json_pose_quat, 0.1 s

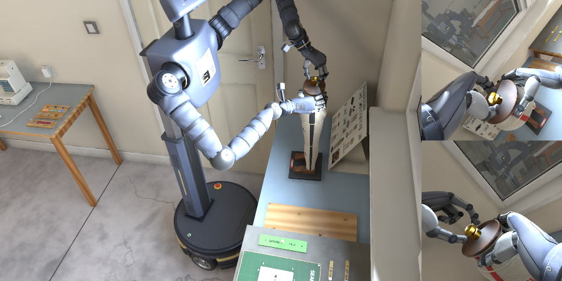R 509 191 480, 4 98 -20, 100 -4 0, 85, tips 15 -5 125, 21 94 126, 4 96 126, -12 100 122, -28 105 101. L 504 212 539, 0 0 -100, -98 19 0, 32, tips 15 -23 124, 24 -71 126, 6 -71 126, -10 -40 66, -21 -40 59. Base. Camera 831 -1106 1477, -42 61 -68, 88 44 -15
{"right": {"position": [0.509, 0.191, 0.480], "rotation": [0.436, -0.559, -0.537, -0.457], "gripper": 0.085, "thumb": [0.015, -0.005, 0.125], "index": [0.021, 0.094, 0.126], "middle": [0.004, 0.096, 0.126], "ring": [-0.012, 0.100, 0.122], "little": [-0.028, 0.105, 0.101]}, "left": {"position": [0.504, 0.212, 0.539], "rotation": [0.002, 0.637, -0.771, -0.001], "gripper": 0.032, "thumb": [0.015, -0.023, 0.124], "index": [0.024, -0.071, 0.126], "middle": [0.006, -0.071, 0.126], "ring": [-0.010, -0.040, 0.066], "little": [-0.021, -0.040, 0.059]}, "base": [0.000, 0.000, 0.000]}

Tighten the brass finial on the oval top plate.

{"right": {"rotation": [0.437, -0.560, -0.536, -0.456], "gripper": 0.070, "thumb": [0.016, 0.027, 0.126], "index": [0.021, 0.077, 0.127], "middle": [0.003, 0.087, 0.126], "ring": [-0.013, 0.093, 0.123]}, "left": {"position": [0.505, 0.211, 0.540], "rotation": [0.002, 0.789, -0.614, 0.000], "thumb": [0.015, -0.024, 0.124], "middle": [0.006, -0.070, 0.126], "ring": [-0.010, -0.041, 0.066]}}
